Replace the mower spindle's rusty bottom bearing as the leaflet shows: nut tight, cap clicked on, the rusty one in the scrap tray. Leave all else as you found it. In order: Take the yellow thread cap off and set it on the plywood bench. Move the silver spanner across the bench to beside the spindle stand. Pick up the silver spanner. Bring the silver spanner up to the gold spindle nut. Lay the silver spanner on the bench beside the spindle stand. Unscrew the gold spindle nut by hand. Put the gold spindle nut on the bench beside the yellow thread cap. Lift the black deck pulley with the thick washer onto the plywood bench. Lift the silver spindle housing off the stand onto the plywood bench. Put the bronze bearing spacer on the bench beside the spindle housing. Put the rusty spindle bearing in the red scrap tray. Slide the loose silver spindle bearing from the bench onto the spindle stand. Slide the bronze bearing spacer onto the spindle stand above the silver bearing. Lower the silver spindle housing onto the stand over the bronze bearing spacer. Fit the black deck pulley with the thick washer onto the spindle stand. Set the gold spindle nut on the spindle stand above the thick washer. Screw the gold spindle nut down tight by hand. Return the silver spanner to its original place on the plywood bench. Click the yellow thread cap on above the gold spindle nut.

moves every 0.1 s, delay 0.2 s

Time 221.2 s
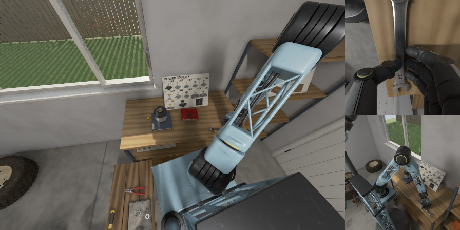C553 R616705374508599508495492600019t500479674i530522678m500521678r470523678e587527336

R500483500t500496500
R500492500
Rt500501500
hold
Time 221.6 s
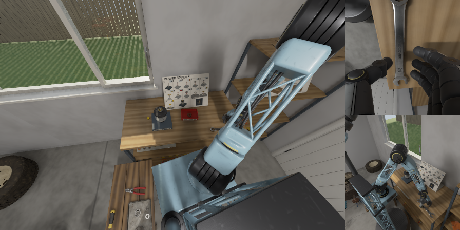C553 R616698374508599509495492600042t500466676i530531678m500531678r470531678e584523331

hold
Rt500497501i500505501m500503500r500505501
Rt500483505i500521503m500517504r500521503
Rt500461505i500553501m500538504r500553501
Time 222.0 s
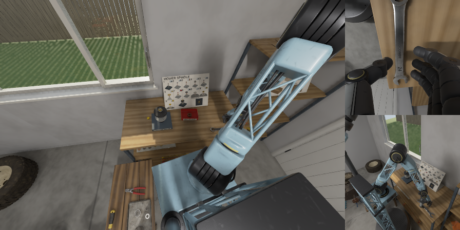C553 R616698374508599508495492600043t500466676i530532678m500532678r470532678e584523331

Rt500447500i500581483m500550500r500578485
Rt500459497i500562482m500542496r500570476
Rt500472494i500535483m500525495
Ri500516489r500518487
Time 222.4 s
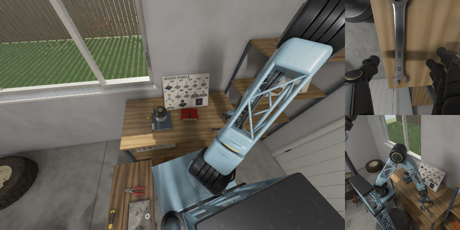C553 R616698374508599508495492600137t500420680i530606671m500580681r470606671e584523331

Ri500511491r500507494
Ri500508493
R494498501t500502499i500503497m500497500
R484495502t500506500m500493500
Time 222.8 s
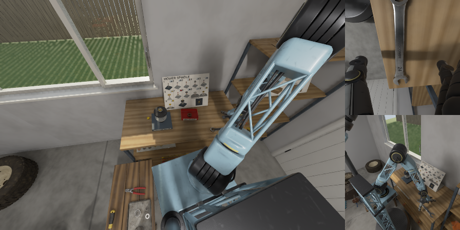C553 R616698374508599508495492600152t500408676i530621661m500590678r470624657e584523331

R470490504499500500500t500509500m500491500
R458487505t500510499m500490499
R450485506499500501500t500510499m500490499
R448484506t500508499m500490499
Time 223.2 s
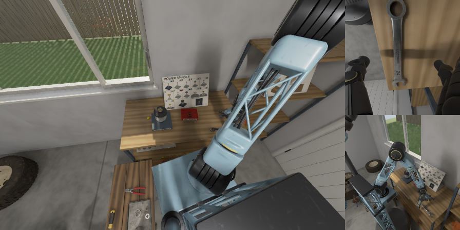C553 R605694376508599508495493600140t500417677i530621660m500580679r470624657e575520331

R448484506499500501500t500507500m500490500
R447484506498499501500t500506500m500489500
R447484506498499502500t500507500m500489500
R448484506t500507500m500488500
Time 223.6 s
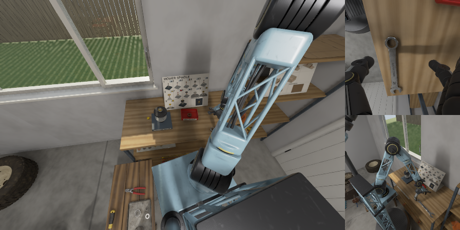C553 R583688378507600507494494600118t500426676i530621660m500567678r470624657e559514329

R448484506t500508500m500489500
R448484507499500501500t500508499m500488500
R448484506t500509500m500488498
R448484507499499502500t500509500m500488493
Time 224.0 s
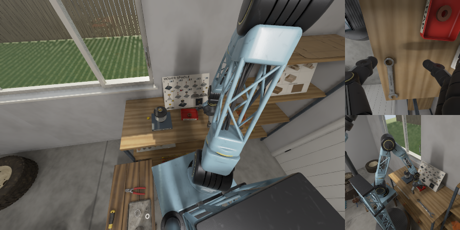C553 R562681381506600505494495600096t500434676i530621660m500553678r470624657e547510324

R447484507499499502500t500509500m500489488
R448484507t500510500m500490485
R448485506498500502500t500509500m500490489
R448484506t500509497m500491494
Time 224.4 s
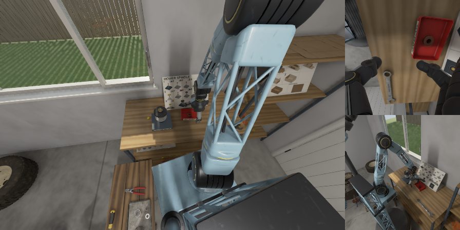C553 R543675383505600504494496600073t500443676i530621660m500539669r470624657e540508319

R448484507t500510492m500496498
R448484506499499502500t500511487m500497499
R447485506t500511485
R448485507t500511489
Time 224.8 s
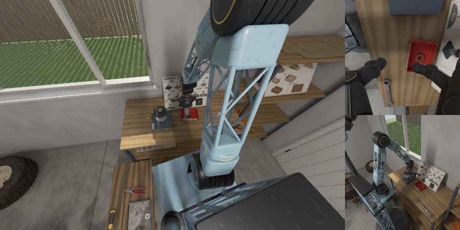C553 R521668386503600503494497600052t500455672i530621660m500530660r470624657e533507316

R448484506499500501500t500508495
R448484506498500502500t500501504i500502498m500491497r500497503
R448485507t500494504i500503497m500499500r500501500
R448486508t500498499
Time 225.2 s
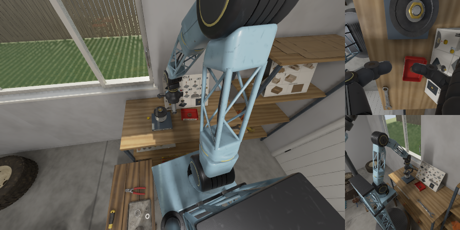C553 R500662388502600502493499600039t500467658i530621660m500529660r470624657e527507315

R447491509499499501500t500502496r500501499e488507513
R448499512e485510521
R450510515
R452520515500501501500t500503499
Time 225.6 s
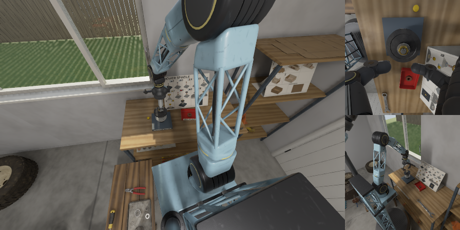C553 R475657393501600500493500600039t500466658i530620661m500528660r470624657e520510321

R458531512501502501500t500503500i500505496
R467540509
R474546507501499501500
R479550506500497501500
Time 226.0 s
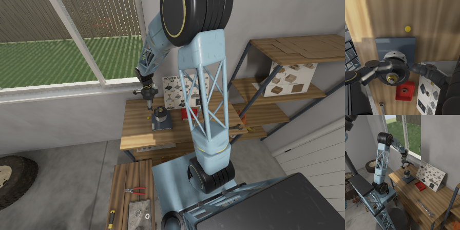C553 R457669398501600500494500600036t500469658i530623658m500528660r470624657e508519334

R482551504500496501500
R484550504501495501500
R486543503501496501500
R489534503501497501500
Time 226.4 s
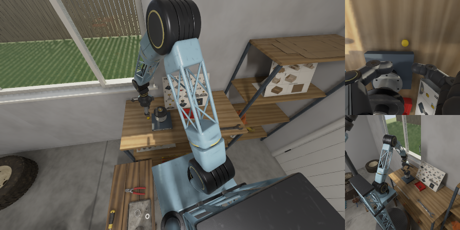C553 R449689400501600499489501599035t500469658i530625657m500528660r470624657e497530346

R494521503
hold
hold
hold
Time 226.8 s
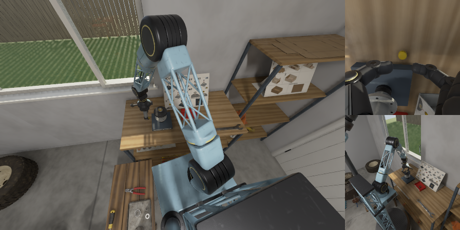C553 R446699401501600499486501599035t500469658i530625657m500528660r470624657e493537352

hold
R500510500500499500500
R501519500
R501524500
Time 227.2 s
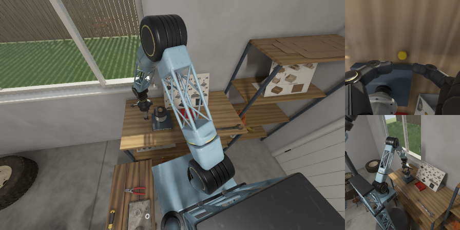C553 R446699401500600500486500599035t500469658i530625657m500528660r470624657e493536351

R500522499
R500517499
R500513500
hold
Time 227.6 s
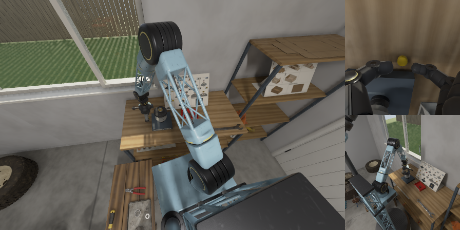C553 R446708401501600500486501599035t500469658i530625657m500528660r470625657e489541355

hold
hold
hold
Rt500501500m500499500
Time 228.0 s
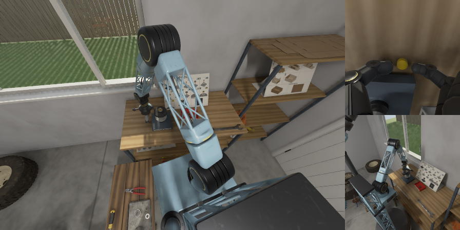C553 R446711401500600500486500599035t500469658i530625657m500528660r470625657e488543357

Rt500504500m500495500
hold
Rt500504500m500495500
Rt500504500m500495500
Rm500495500
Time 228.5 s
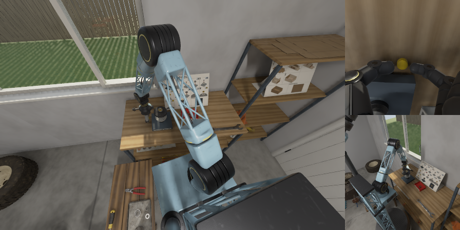C553 R446711401500600500486500599029t500472658i530625657m500524660r470625657e488543357

Rt500503500m500495501
Rt500504499m500495500
Rt500504500m500495500
Rt500504500m500495500
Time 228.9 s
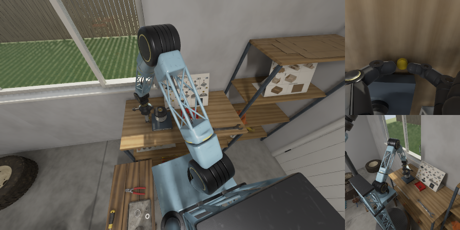C553 R446711401500600500486500599019t500476658i530625657m500518660r470625657e488543357

Rt500500499m500499500
Rt500502498i500497502m500495497r500498502
Rt500504497i500493506m500491495r500493506
Rt500506497i500493506m500489494
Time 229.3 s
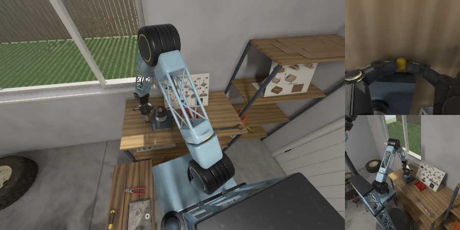C553 R446711401500600500486500599016t500477658i530624657m500516661r470624657e488543356

Ri500492506m500490494r500492506
Rt500508496i500492506m500488494r500492506
R500499500i500492506r500492506
Ri500492505r500492505
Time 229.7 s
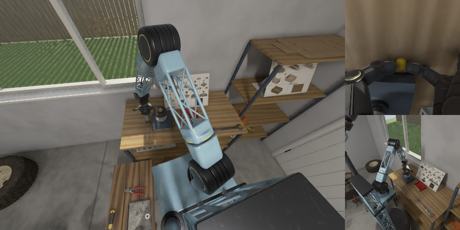C553 R446711401500600500486500599016t500477658i530616664m500516660r470617663e488543357

R500498500i500492505r500492505
R500498500i500492505r500492505
R500497500t500508496i500492505r500492505
R501497500i500492504r500492505
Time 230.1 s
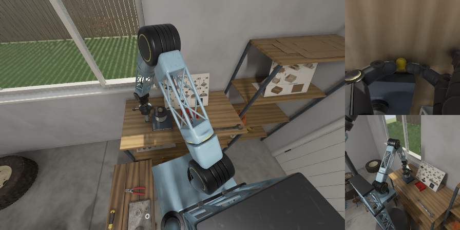C553 R446710401500600500486500599016t500477658i530606671m500516660r470606671e488543356

R501497500
R500496500
R500494500i500496502r500499500
R500492500
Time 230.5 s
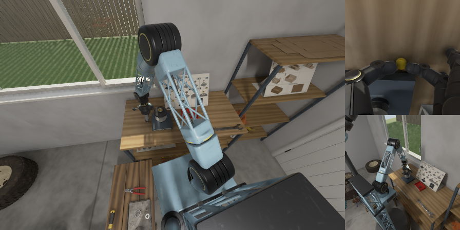C553 R446709401500600500486500599016t500477658i530598675m500516660r470599675e489542356

R500491500
R500491500r500498501
R500489499
R500483499
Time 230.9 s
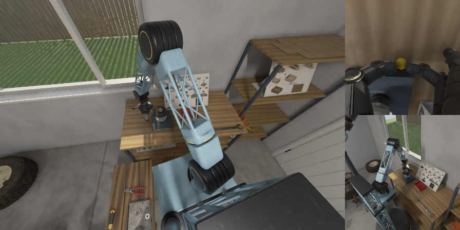C553 R446706401500600500486500599016t500477658i530595677m500516660r470598675e490541355

R500476500
R500470501
R501468500
R500466500
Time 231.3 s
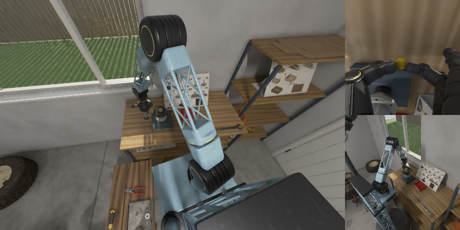C553 R446698401500600500486500599016t500477658i530594677m500516660r470596676e492536351

R501465500e515483486
R504462499e518481483
R510459497e520479480
R521459494
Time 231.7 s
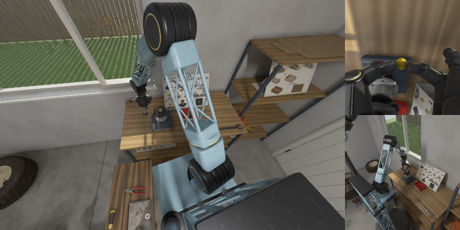C553 R447682400500600500486500599016t500477658i530594677m500516660r470596676e500527343

R532463490
R542470487
R545474486
R545478486
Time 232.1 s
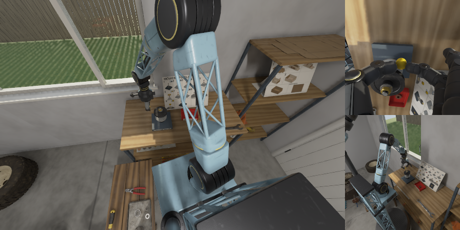C553 R459666397500600500486500599016t500477658i530594677m500516660r470596676e511517332

R542481487
R531493491
R517504495
R506508499
